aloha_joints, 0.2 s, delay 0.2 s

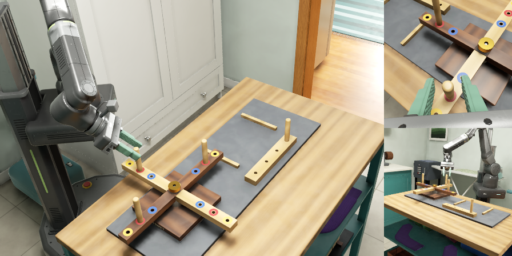R joints 73 33 89 52 55 80, 308 -445 163, 68 -3 -73, -4 -100 0, 38. Torso joints 482. Camera 485 -1423 1013, -1 78 -63, 100 -4 -8
[1.266, 0.573, 1.546, 0.907, 0.956, 1.389, 0.35, 0.482]

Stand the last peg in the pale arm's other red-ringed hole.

[1.129, 0.516, 1.518, 0.869, 0.922, 1.560, 0.35, 0.482]
